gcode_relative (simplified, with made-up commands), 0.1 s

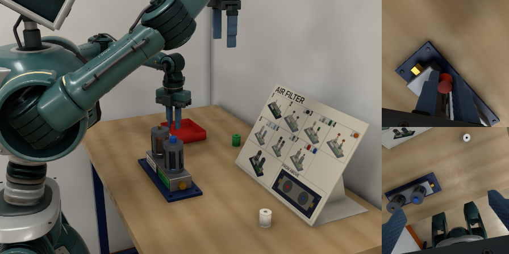R 479 -27 477, 0 0 -100, 0 -100 0, 110. L 406 298 137, -1 0 -100, 73 -68 -1, 19. Base. Camera 156 -1096 674, 20 91 -36, 98 -22 -1

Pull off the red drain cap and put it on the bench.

T2 G91 G1 X11.8 Y11.3 Z-20.2 A-0.2 B-0.3 C0.7 S0.1
